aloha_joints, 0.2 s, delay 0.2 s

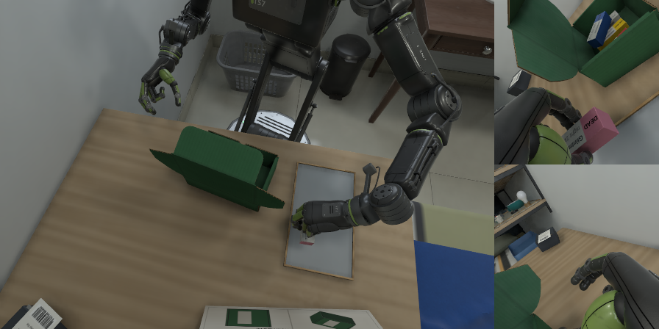R joints -10 25 -7 138 8 -55 90, 440 -164 181, 55 69 -47, 78 -63 -1, 57, tips 15 11 124, 23 82 126, 6 83 125, -10 41 66, -22 39 60. L joints 44 55 -41 75 101 -66 -74, 534 333 100, 20 -4 -98, -30 95 -10, 27, tips 15 -25 124, 23 -67 125, 6 -67 125, -10 -43 56, -22 -42 51. Torso joints 435. Base. Camera 778 271 798, -41 -20 -89, -48 88 2
[0.766, 0.961, -0.714, 1.316, 1.757, -1.150, -1.297, 0.28, 0.015, -0.025, 0.124, 0.023, -0.067, 0.125, 0.006, -0.067, 0.125, -0.010, -0.043, 0.056, -0.022, -0.042, 0.051, -0.174, 0.432, -0.129, 2.412, 0.148, -0.967, 1.565, 0.59, 0.015, 0.011, 0.124, 0.023, 0.082, 0.126, 0.006, 0.083, 0.125, -0.010, 0.041, 0.066, -0.022, 0.039, 0.060, 0.435, 0.000, 0.000, 0.000]

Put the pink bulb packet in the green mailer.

[0.594, 1.212, -0.769, 1.906, 1.478, -0.796, -0.598, 0.13, 0.016, -0.039, 0.121, 0.022, -0.060, 0.124, 0.006, -0.060, 0.123, -0.011, -0.043, 0.056, -0.021, -0.041, 0.051, -0.171, 0.432, -0.130, 2.410, 0.149, -0.970, 1.565, 0.59, 0.015, 0.011, 0.125, 0.023, 0.082, 0.126, 0.006, 0.082, 0.125, -0.010, 0.041, 0.066, -0.021, 0.039, 0.060, 0.434, 0.000, 0.000, 0.000]
